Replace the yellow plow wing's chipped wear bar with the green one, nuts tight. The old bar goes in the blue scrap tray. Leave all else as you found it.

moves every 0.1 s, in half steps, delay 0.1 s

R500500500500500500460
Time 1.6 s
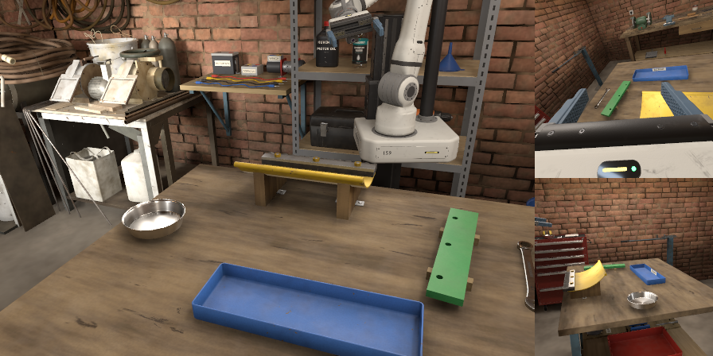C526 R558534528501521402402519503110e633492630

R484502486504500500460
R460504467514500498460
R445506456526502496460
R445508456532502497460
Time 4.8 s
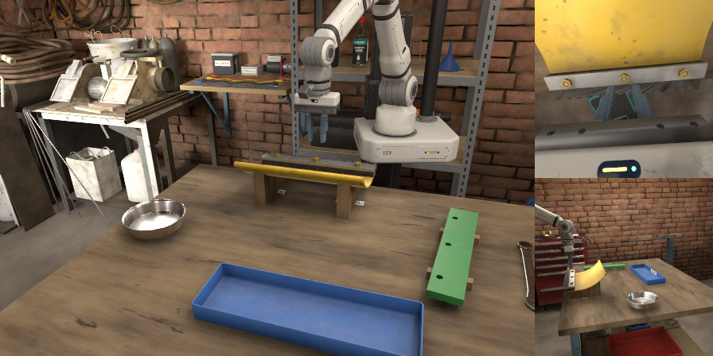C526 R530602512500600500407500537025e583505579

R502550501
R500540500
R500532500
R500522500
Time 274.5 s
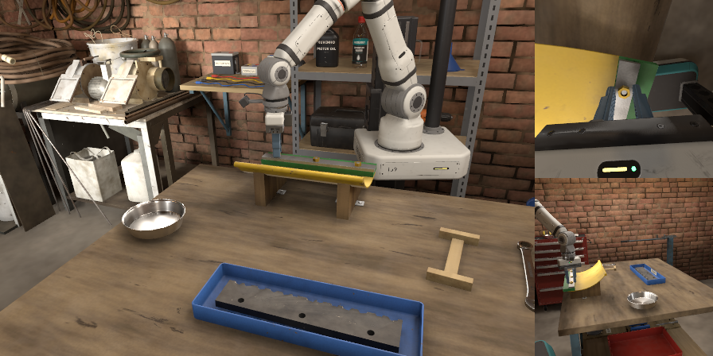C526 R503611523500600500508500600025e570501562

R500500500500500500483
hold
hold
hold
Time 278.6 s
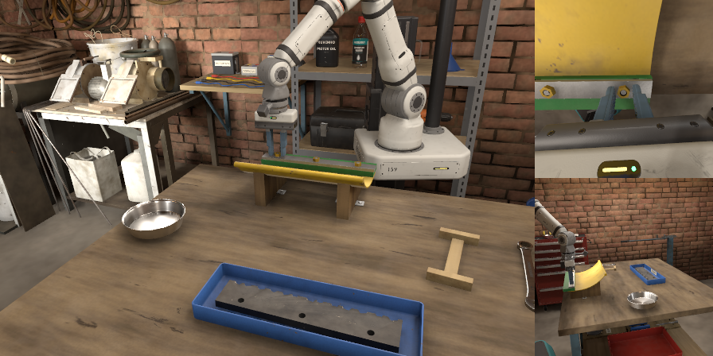C526 R503612523500600500400500510025e570501562

R502500501498386499500
R500500500501388498500
R500500500500388500500
R500500500500386500500
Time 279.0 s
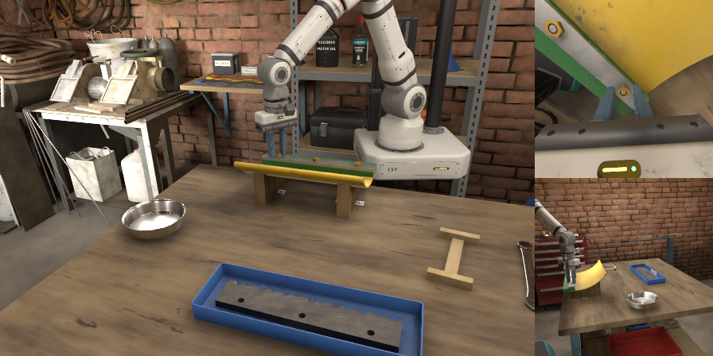C526 R503612523500600500424500435025e570501562

R500498500500386500500
R500498500501386498500
R500500500501386498500
R500500500498388499500
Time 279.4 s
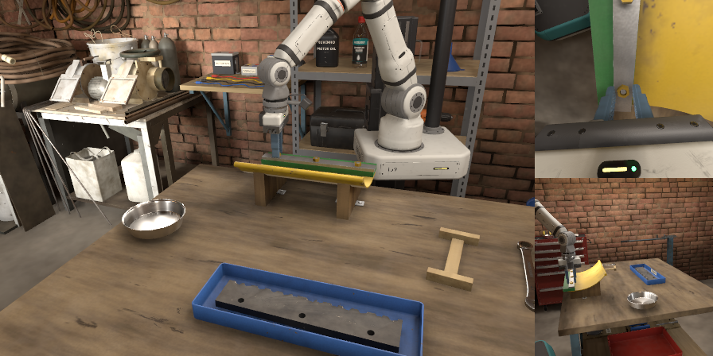C526 R503612523500600500495500400025e570501562

R500500500498388499500
R500500500500386500500
R500500500500386500500
R500500500500386500500
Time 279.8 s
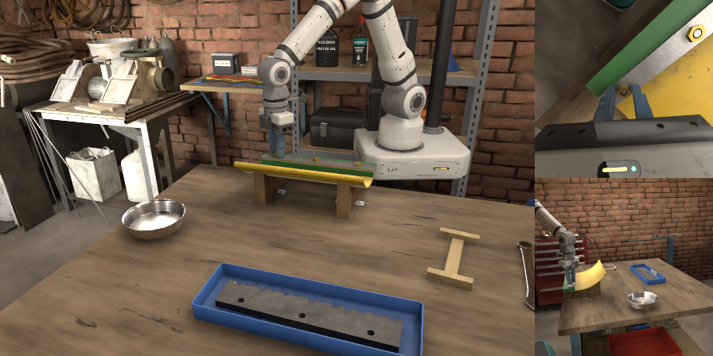C526 R503612523500600500568500427025e570501562

R500500500500388500500
R500500500500388500500
R500500500500386500500
R500498500500386500500
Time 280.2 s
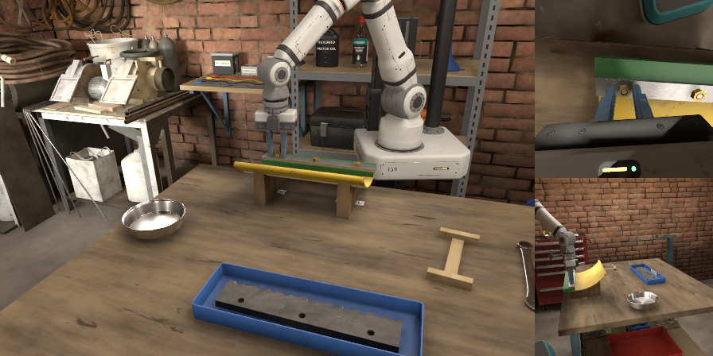C526 R503612523500600500600500498025e570501562

R500498500500386500500
R500500500500386500500
R500500500500386500500
R500500500500388500500
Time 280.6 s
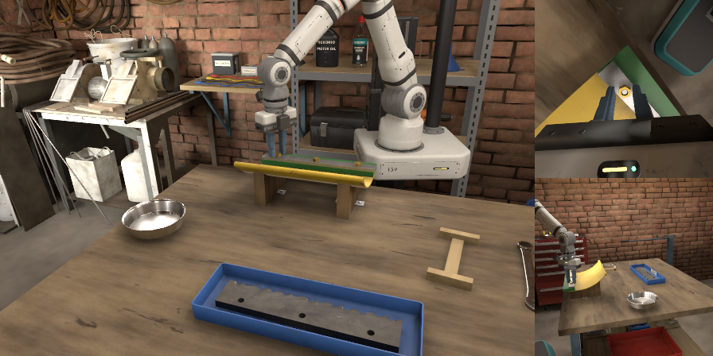C526 R503612523500600500570500571025e570501562

R500500500500394500500
R500500500500432500500
R500500500500472500500
hold
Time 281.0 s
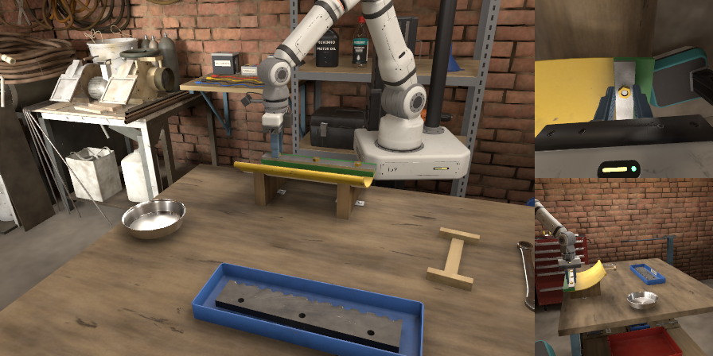C526 R503612523500600500527500596025e570501562

R500498500500500500483
hold
hold
hold
hold
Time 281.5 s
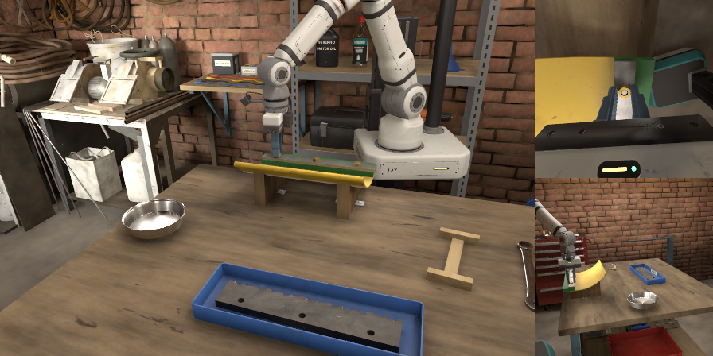C526 R503612523500600500527500596017e570501562

R500500500
hold
hold
R500500500500546500500
R500500500500594500500
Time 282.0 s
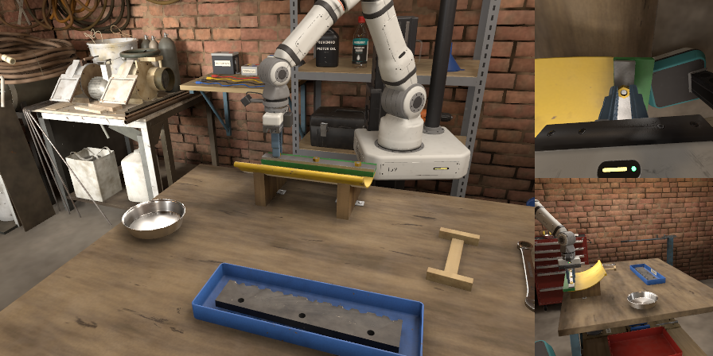C526 R503612523500600500537500593016e570501562

R500500500500616500500
R500500500500616500500
R498500499500618500500
R498500499500618500500
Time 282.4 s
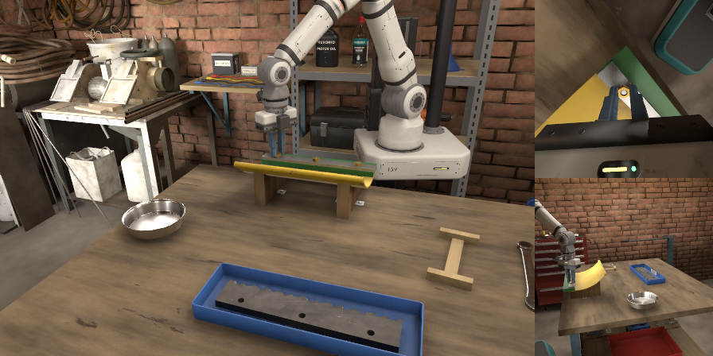C526 R503612523500600500593500535016e570501562

R498500499500618500500
R498500499500618500500
R498500499500618500500
R498500499502618501500
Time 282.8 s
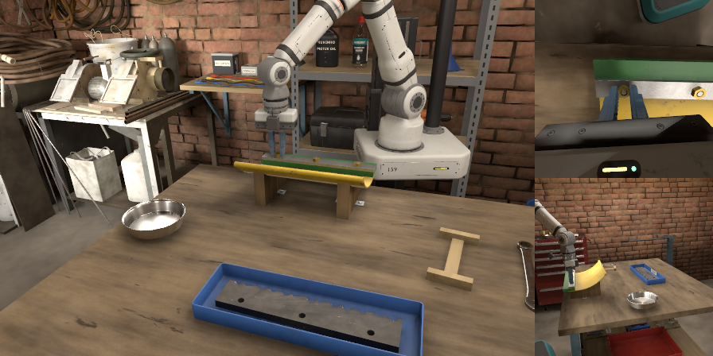C526 R503612523500600500589500454016e570501562

R498500499502618501500
R498500499499616502500
R498500499499616502500
R498500499500618500500
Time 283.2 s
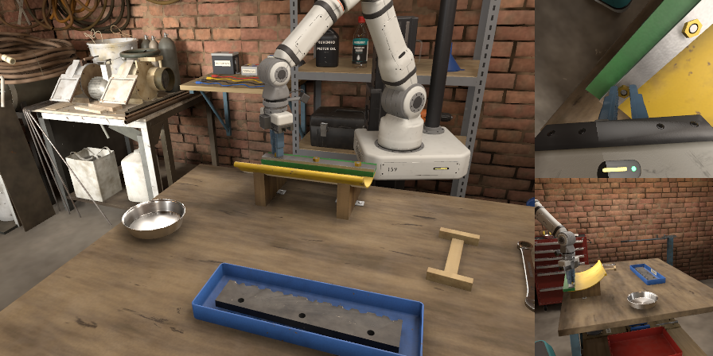C526 R503612523500600500526500404016e570501562

R498500499502618501500
R498500499502618501500
R498500499502618501500
R498500499499618502500
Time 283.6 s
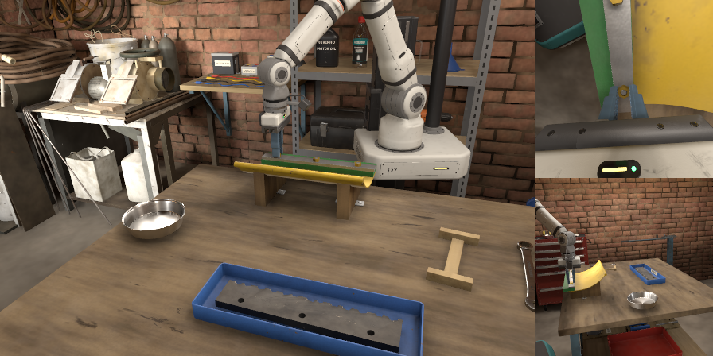C526 R503612523500600500446500416016e570501562

R498500499499618502500
R498500499500618500500
R498500499500618500500
R498500499502616501500
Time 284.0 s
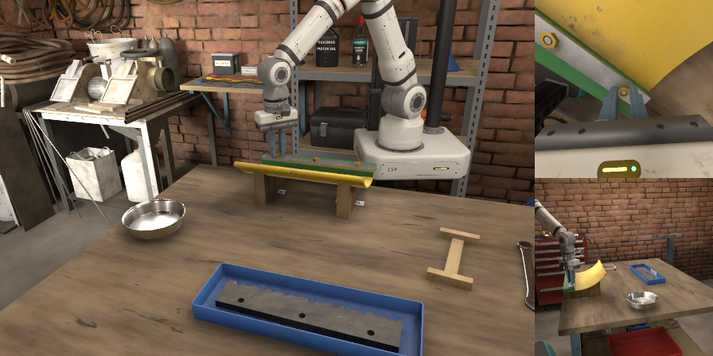C526 R503612523500600500401500484016e570501562

R498500499502616501500
R498500499502610501510
R500500500499572502509
R500500500499530502500
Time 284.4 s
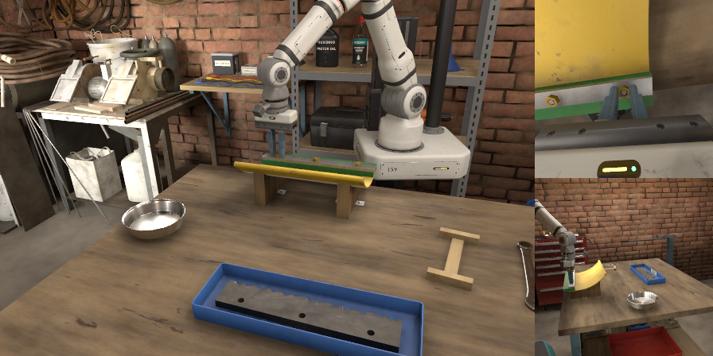C526 R503612523500600500415500552023e570501562

hold
R500500500500492500500
R500500500500454500500
R500500500500414500500
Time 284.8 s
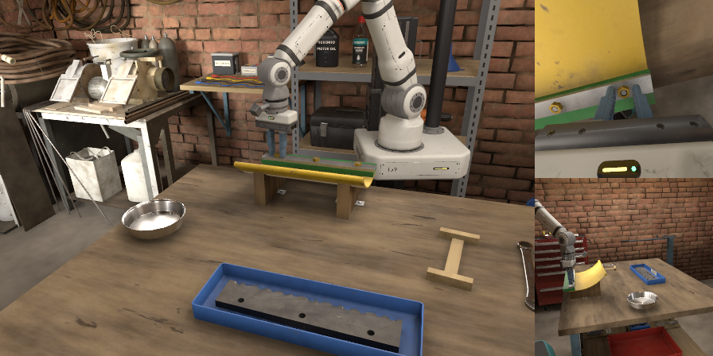C526 R503612523500600500410500544025e570501562

R500500500500392500500
R500500500500386500500
R500500500500386500500
R500500500500386500500
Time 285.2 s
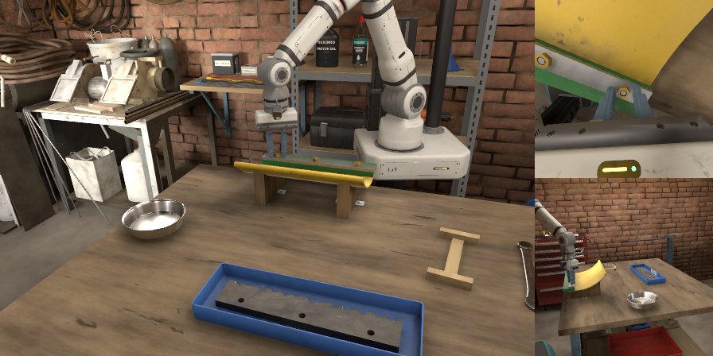C526 R503612523500600500405500467025e570501562

R500500500501386498500
R500500500501386498500
R500500500500388500500
R500500500500388500500
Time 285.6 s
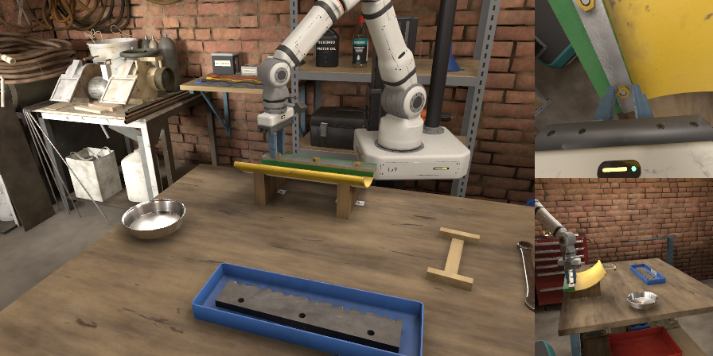C526 R503612523500600500458500409025e570501562

R500498500500386500500
R500500500500386500500
R500500500498388499500
R501500503501388498500
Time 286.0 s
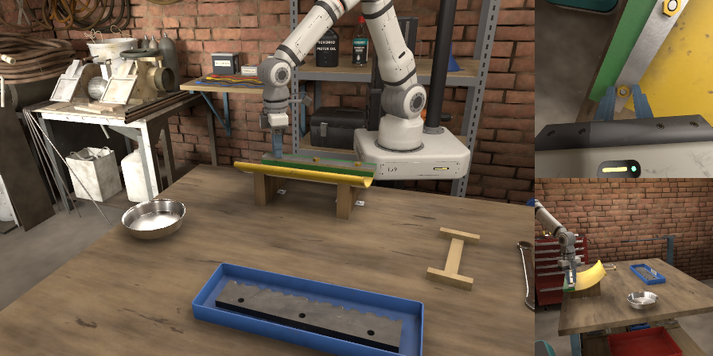C526 R503612523500600500536500407025e570501562

R499500502500386500500
R500500500500386500500
R500498500500386500500
R500498500500386500500
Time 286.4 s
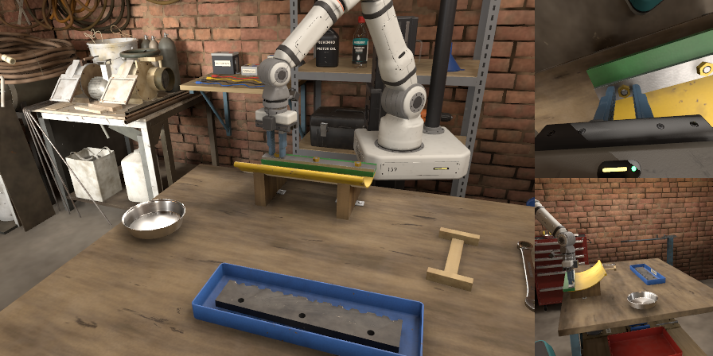C526 R503612523500600500592500462025e570501562

R500500500500386500500
R500500500500388500500
R500500500500388500500
R500500500500386500500
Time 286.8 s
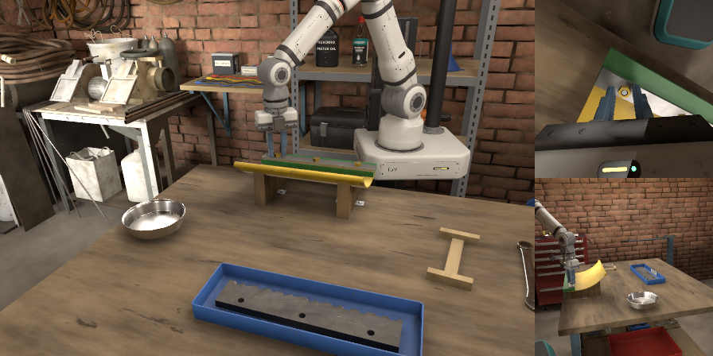C526 R503612523500600500592500540025e570501562

R500500500500386500500
R500500500500388500500
R500500500500388500500
R500500500500394500500
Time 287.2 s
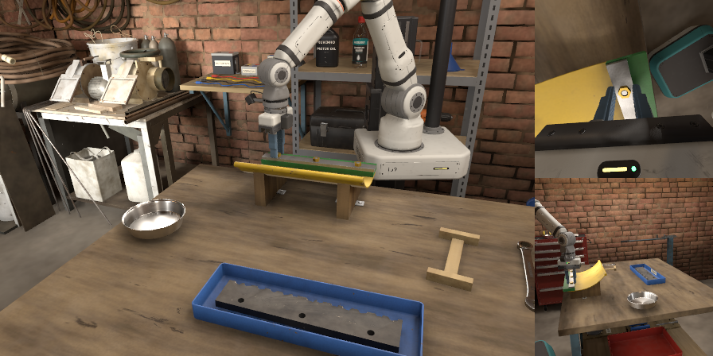C526 R503612523500600500535500594025e570501562

R500500500500430500500
hold
hold
R500498500500500500483
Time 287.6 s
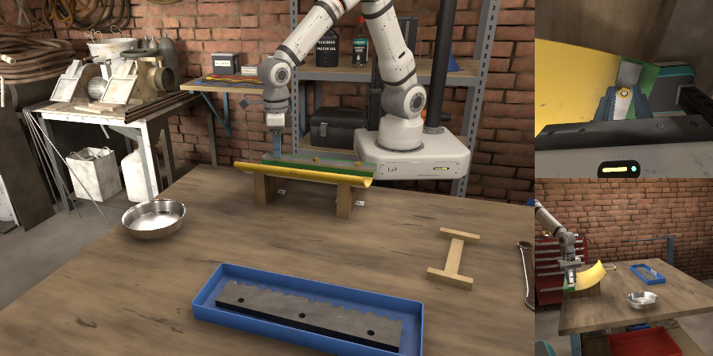C526 R503612523500600500505500600025e570501562

hold
hold
hold
hold
